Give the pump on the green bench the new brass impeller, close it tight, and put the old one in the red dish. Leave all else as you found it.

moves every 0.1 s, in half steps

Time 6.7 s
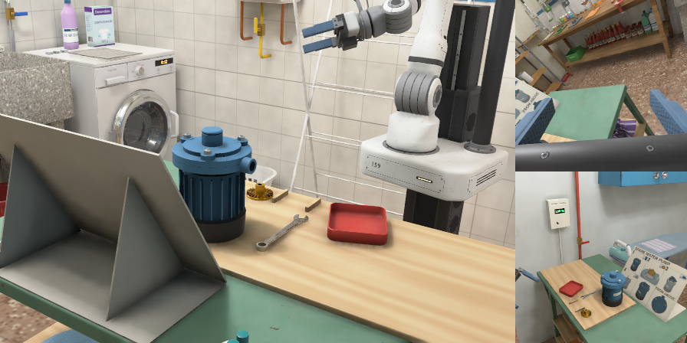C521 R529545600404529498511543589110e635489670

hold
B503500500
B509500500
B518500500
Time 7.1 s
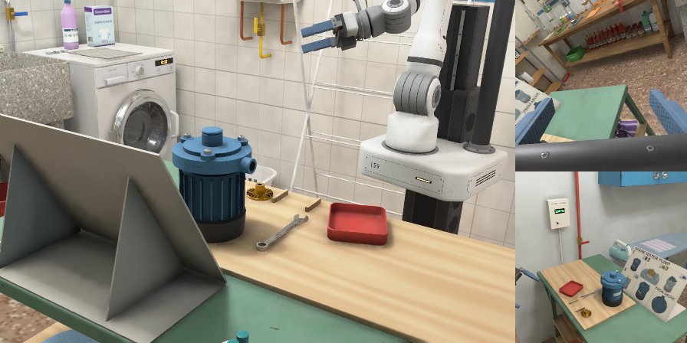C521 R527545599404529498511544589110e634489669

B528500500
B537500499
B544500499
B550500499
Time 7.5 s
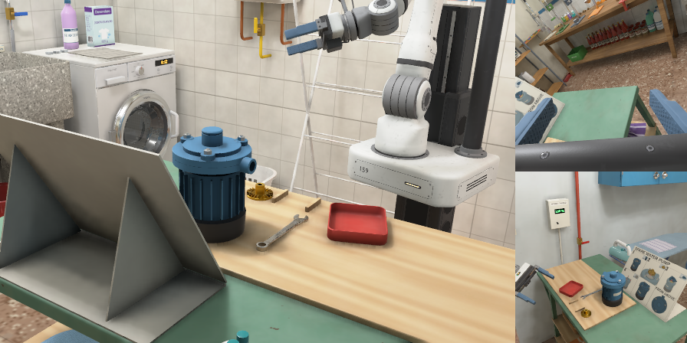C521 R516545588404529498511544589110e624489659

B555500499
B558500498
B560500498
B559500498
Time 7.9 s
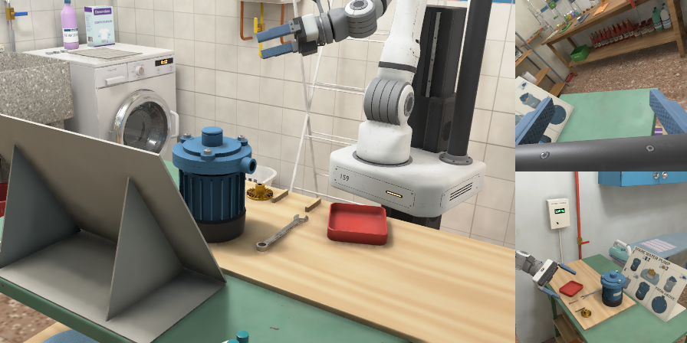C521 R500545571404529498511544589110e608489643

B557500498
B553500498
B547499497
B539499497
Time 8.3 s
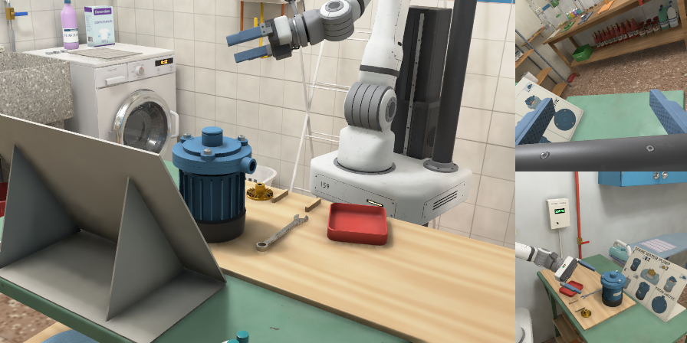C521 R486545558404529498511543589110e593489628

B531499498
B522499500
B512499500
hold
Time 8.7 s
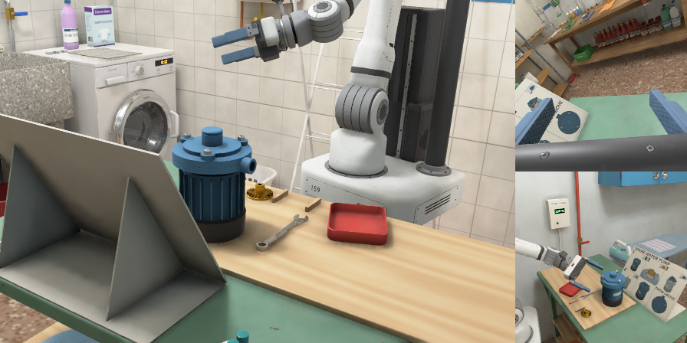C521 R479545552404529498512543589110e586489621

hold
hold
hold
hold
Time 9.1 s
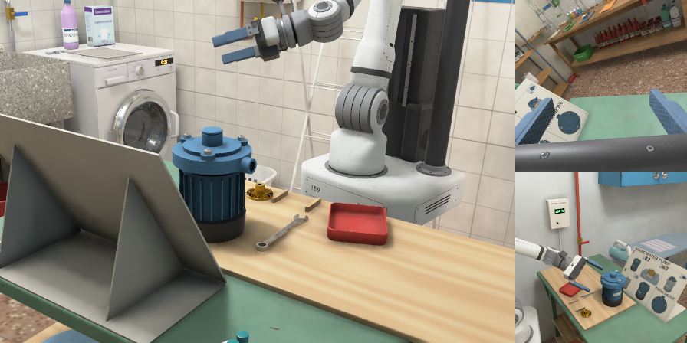C521 R479545552404529498511543589110e586489621

R501500498494502498460 B500500500
R500498488457516489460
R499498476418530479460
R498498463398542473460
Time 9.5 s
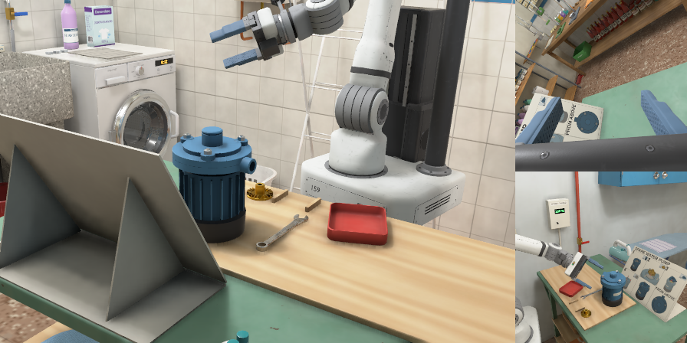C521 R479545550406535499524565572090e585489620

R499500454398546473460
R498502441403550472460
R499504432408552473460
R498506427413556472463
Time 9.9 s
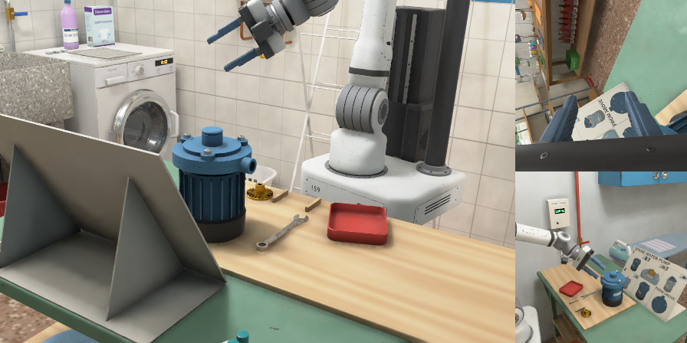C521 R479545537416555499555583495050e579487613

R498506427418560472500
R500506428419562473500
R500504428424566474500
R501504429429568473500
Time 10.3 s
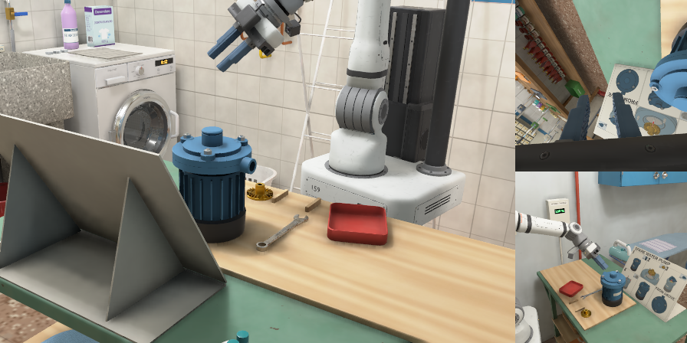C521 R480546522429570499551551431026e571485601

R500504428432572472500
R500506428437574473500
R500504431441574473500
R501504429448576473500
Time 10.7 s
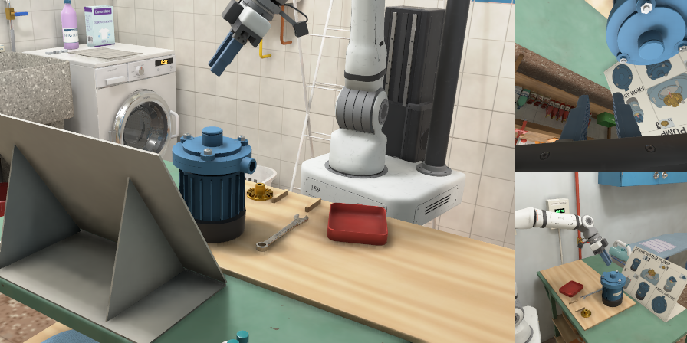C521 R480547508444583499512507401026e562485588

R501504429451578473500
R500504428455578473500
R499504430460578474500
R501502429465578472500
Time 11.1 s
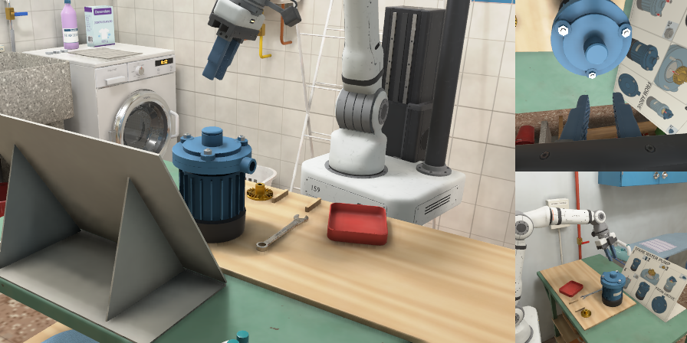C521 R480548494461592500456481412026e554489574

R501504429471578471500
R501502429475578472500
R502504432479578474500
R504504440483578475500
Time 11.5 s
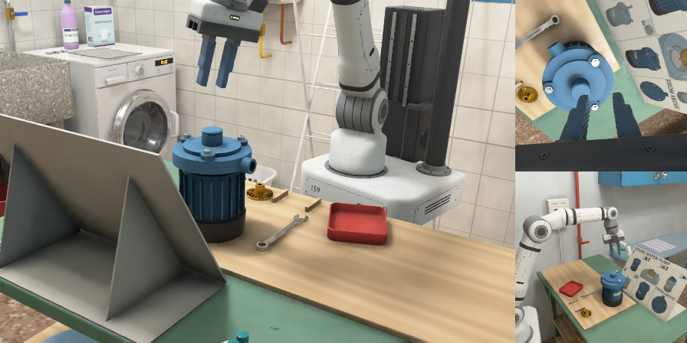C521 R481549479480598500414483452026e544496559

R503504452487578472500
R504504464490578472500
R505506474495572475500
R504504486498546484500
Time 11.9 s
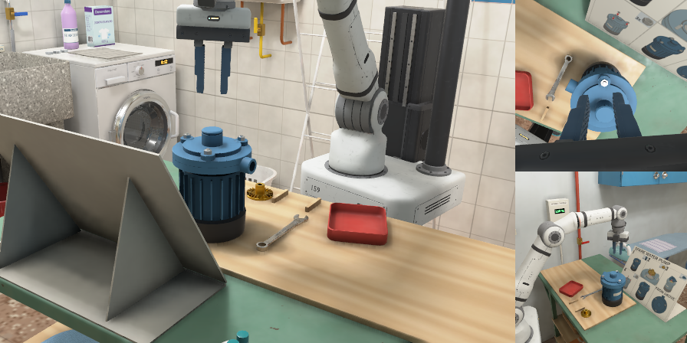C521 R482550473499600500400499502026e535504549

R501502496500520493500
hold
hold
hold
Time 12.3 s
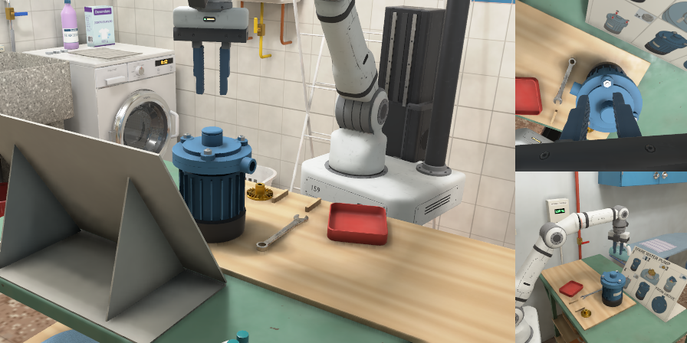C521 R482550472500600501400500506026e534505548

R497516508500498500495
R495536516
R492560523498502499500
R492574523
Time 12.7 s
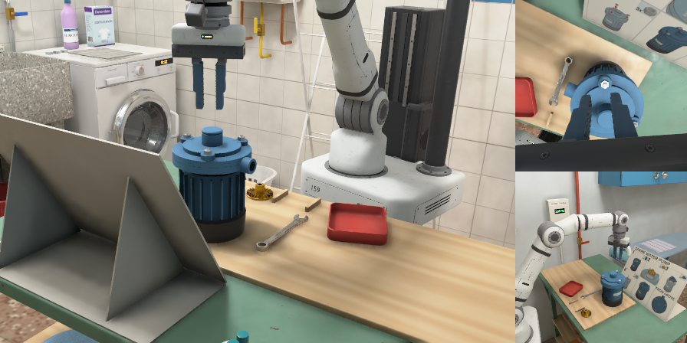C521 R481559475501600500400501506021e534503550

R492570519
R495552511
R499526504
hold
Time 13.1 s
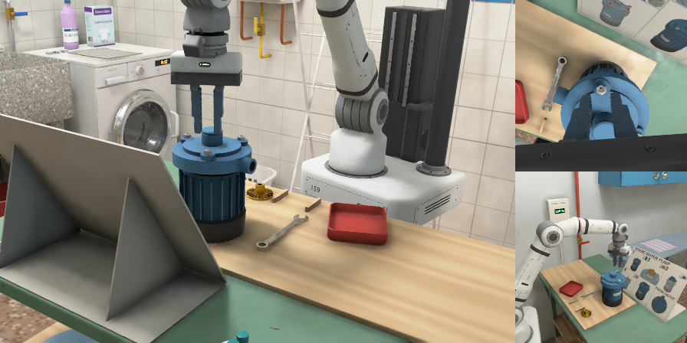C521 R480568478501600500400501506021e534502552

R500500500
hold
hold
R500520500499498502500
R500540500
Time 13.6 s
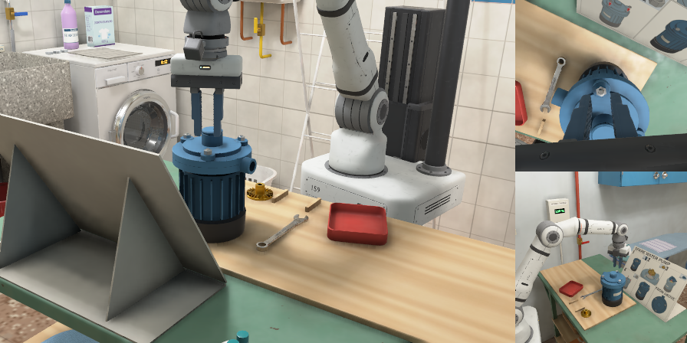C521 R480570477500600499400500505021e535502552

R500546500502500501500
R500536500
R500522500500500500500
R500508500
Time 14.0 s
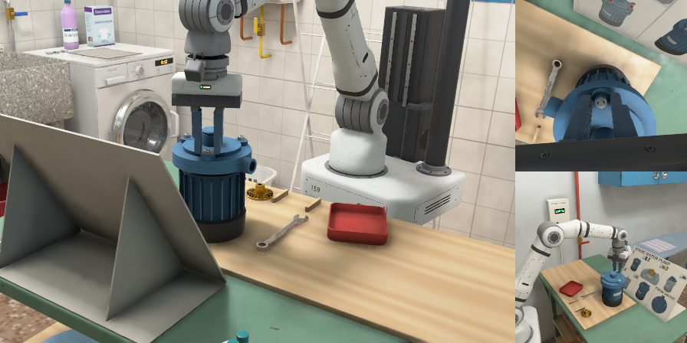C521 R480577477500600500400500506021e534503551

hold
hold
R500500500500500500479
hold
hold
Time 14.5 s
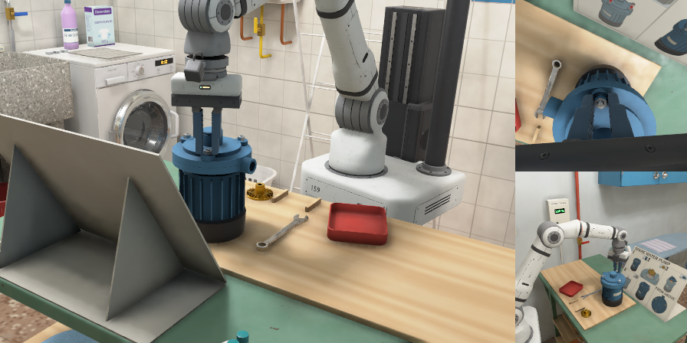C521 R480577477500600500400500506013e534503551

hold
hold
hold
R500500500500474500500
R500498500500428500500
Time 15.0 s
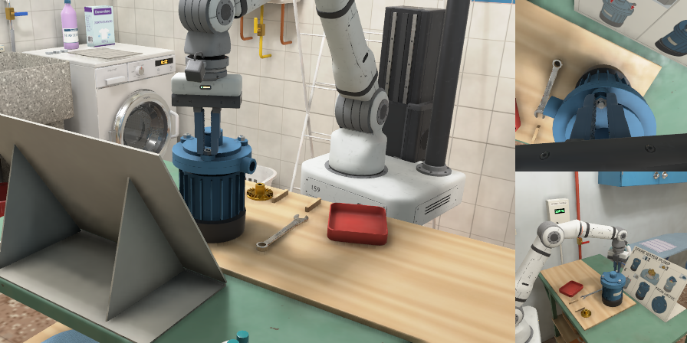C521 R480577477500600500400500505012e534503551

R500498500500390500500
R500498500500378500500
R500498500500376500500
R500498500500374500500
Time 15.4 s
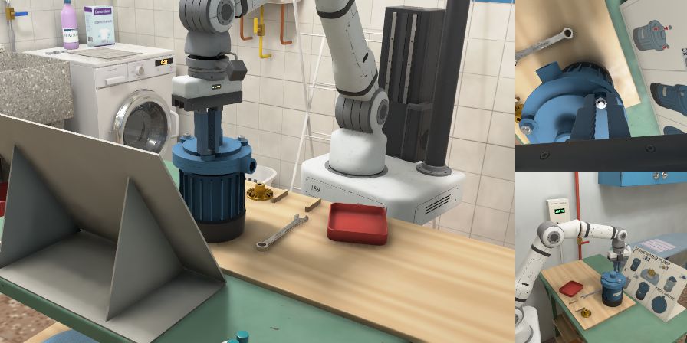C521 R480577477500600500430500428012e534503551

R500498500498374499500
R500498500498376499500
R500498500500376500500
R500498500500374500500
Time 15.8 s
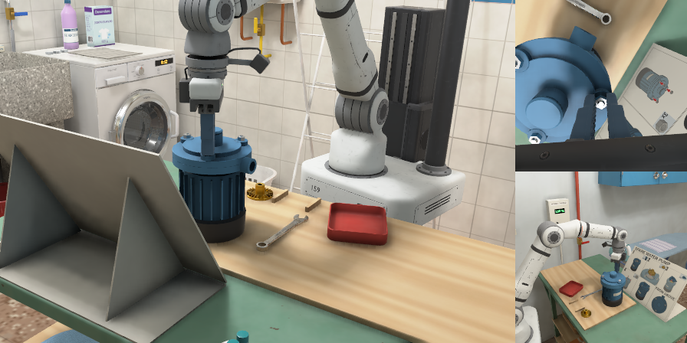C521 R480577477500600500499500400012e534503551

R500498500500374500500
R500498500498374499500
R500498500498376499500
R500498500500376500500
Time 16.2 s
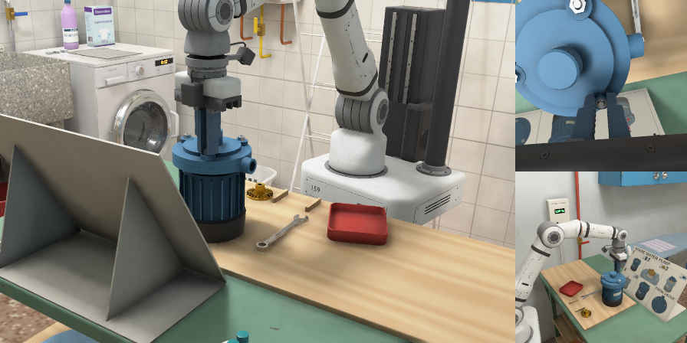C521 R480577477501600500583500444012e534503551

R500498500500374500500
R500498500500374500500
R500498500498374499500
R501498498498376499500
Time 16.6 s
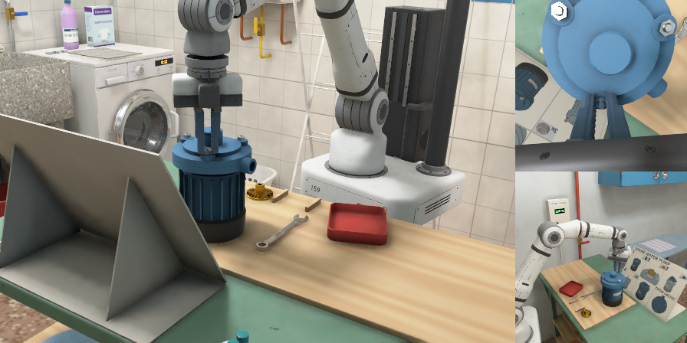C521 R480577477500600501596499528012e534503551

R501498498497376501500
R501498498499374502500
R501498498499374502500
R500498500500374500500
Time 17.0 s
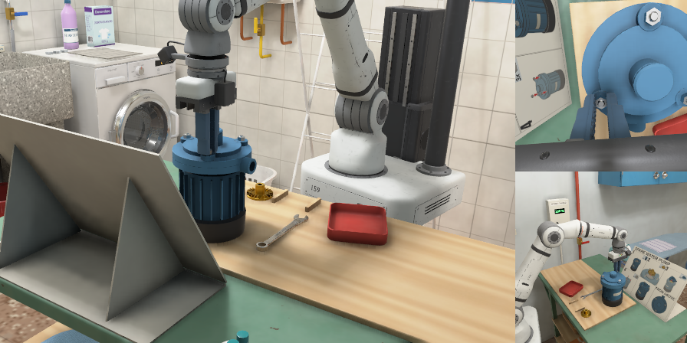C521 R480577477500600501550500586012e534503551

R500498500498376499500
R500498500498376499500
R500500500498402499500
R500500500500446500500
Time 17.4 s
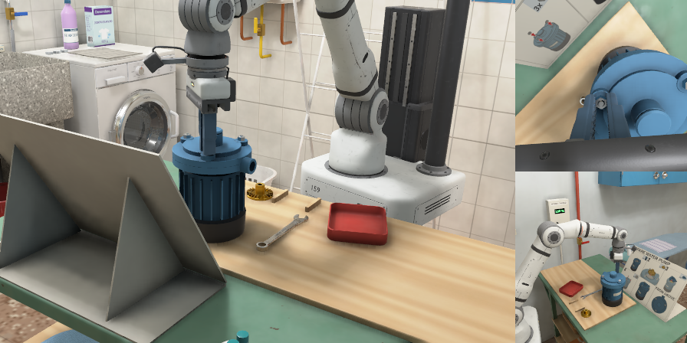C521 R479576477500600500461500592012e534503551

hold
hold
hold
R500500500500500500510
R500500500500500500509
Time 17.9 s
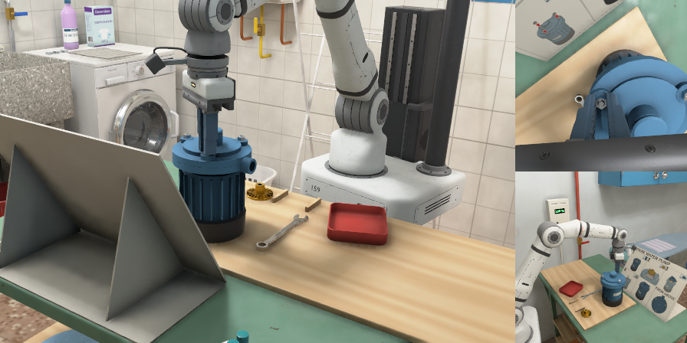C521 R479576477500600500455500589012e534503551

hold
hold
hold
hold
R502498501500526500500
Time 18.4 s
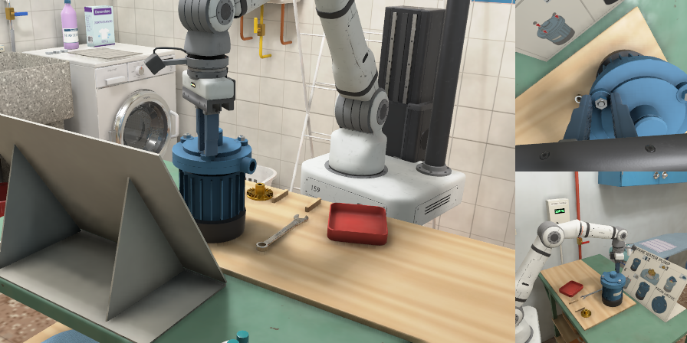C521 R479577477500600500455500590021e534503551

R500498500500574500500
R500500500500610500500
R500500500500622500500
R500500500500624500500
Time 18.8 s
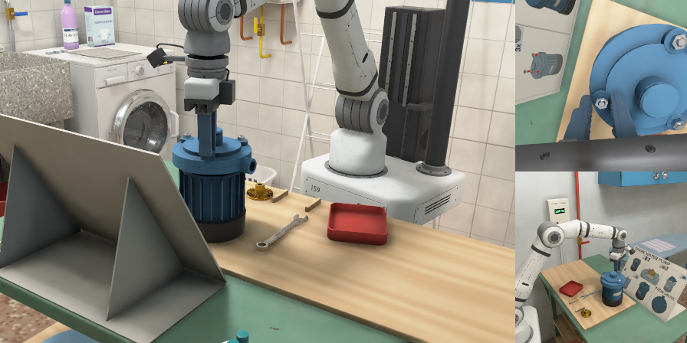C521 R479576477500600500527500596021e534503551

R500498500500626500500
R500500500500626500500
R500500500500626500500
R502500501501624498500
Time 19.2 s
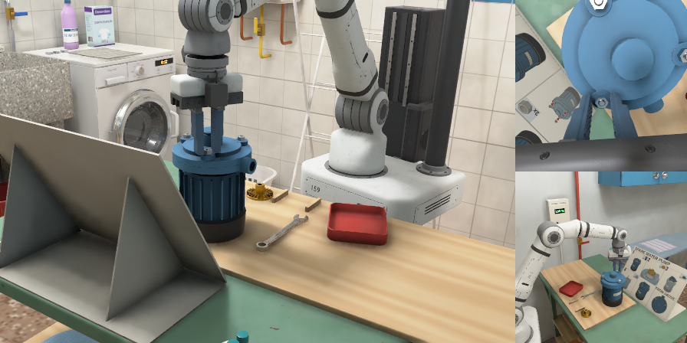C521 R479576477500600500592500540021e534503551

R502500501501624498500
R500500500502626501500
R500498500502626501500
R500498500500624500500
